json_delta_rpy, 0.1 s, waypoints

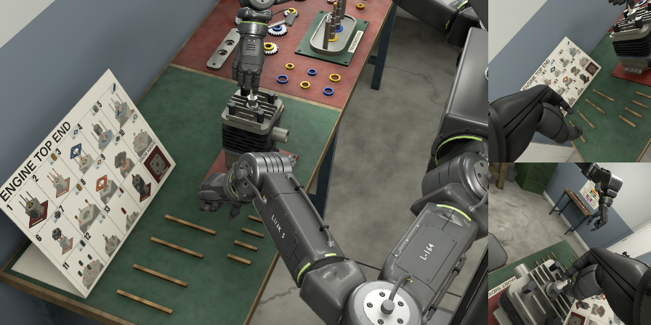R 530 -49 1072, 2 4 -100, -27 96 3, 0, tips 7 30 104, 17 44 106, 6 37 61, -8 35 54, -18 33 49. L 453 288 1072, 0 0 -100, -96 26 0, 14, tips 13 -20 105, 13 -58 106, 5 -36 62, -8 -34 56, -18 -33 50. Base. Camera 150 930 1954, 26 -63 -73, -92 -38 1

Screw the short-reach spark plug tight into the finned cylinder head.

{"right": {"position": {"x": 0.8, "y": -0.1, "z": -0.1}, "rotation": {"roll": -0.2, "pitch": 0.1, "yaw": 0.0}, "thumb": {"thumb_x": 10.0, "thumb_y": 11.0, "thumb_z": -4.0}, "index": {"index_x": -1.2, "index_y": -8.4, "index_z": -3.9}, "middle": {"middle_x": 0.0, "middle_y": 0.0, "middle_z": 0.1}, "ring": {"ring_x": -0.1, "ring_y": -0.4, "ring_z": -1.4}, "little": {"little_x": 0.6, "little_y": -0.2, "little_z": -0.8}}, "left": {"position": {"x": 0.0, "y": -0.5, "z": 0.1}, "rotation": {"roll": 0.2, "pitch": -0.1, "yaw": -0.9}, "thumb": {"thumb_x": 0.4, "thumb_y": -0.2, "thumb_z": 0.0}, "index": {"index_x": 0.1, "index_y": -0.7, "index_z": -0.1}, "middle": {"middle_x": -0.1, "middle_y": 0.7, "middle_z": -0.4}, "ring": {"ring_x": 0.0, "ring_y": 0.0, "ring_z": -0.7}, "little": {"little_x": 0.2, "little_y": 0.0, "little_z": 0.2}}, "base": {"forward": -0.5, "left": 0.0, "turn_left": 0.0}}
